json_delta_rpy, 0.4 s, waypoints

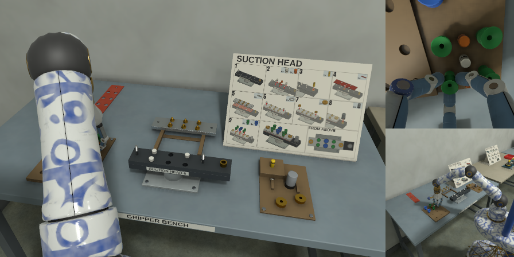R 588 164 888, 0 -1 -100, 64 -77 1, 19, tips 0 -18 147, 15 9 147, -15 9 147. Base. Camera -140 -131 1494, 81 -1 -59, -1 -100 1

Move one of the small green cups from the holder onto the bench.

{"arm": {"position": {"x": -0.4, "y": -8.9, "z": 15.8}, "grip": 0.02, "thumb": {"thumb_x": 0.0, "thumb_y": 14.0, "thumb_z": -6.0}, "index": {"index_x": -17.0, "index_y": -10.0, "index_z": -10.0}, "middle": {"middle_x": 17.0, "middle_y": -10.0, "middle_z": -10.0}}, "base": {"forward": 0.2, "left": 0.0, "turn_left": 0.0}}
